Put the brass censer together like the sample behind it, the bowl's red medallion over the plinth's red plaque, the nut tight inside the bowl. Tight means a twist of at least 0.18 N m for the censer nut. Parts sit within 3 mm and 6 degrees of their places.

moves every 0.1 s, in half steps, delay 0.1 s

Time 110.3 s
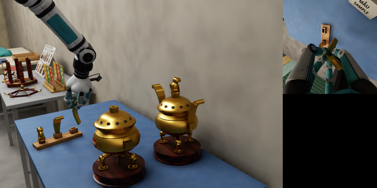C516 R424600561470593522491520403016t500480645i509498645m510510645r491510644l491498646e394473489

R518482463499442480500
R520480463497442480500
R518478465495442482500m480483482r517486485l531502476
R518478465493442484500
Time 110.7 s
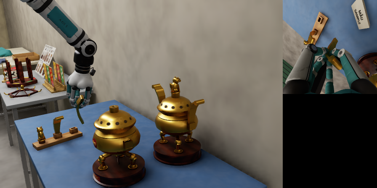C516 R428597554475596510531518407016t500480645i509498645m510510645r491510644l491498646e393471488

R520478467493442484500
R520478467491440485500
R520478467489440487500i473503480r517486486l532501476
R520478469489442489500
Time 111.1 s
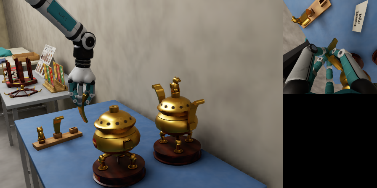C516 R434592546487599493574506434016t500480645i509498645m510510645r491510644l491497646e391468487

R522478470487442489500
R522476468485442491500
R522476468483442491500
R522478468479442491500i472502479m479484482r518487486l532500475
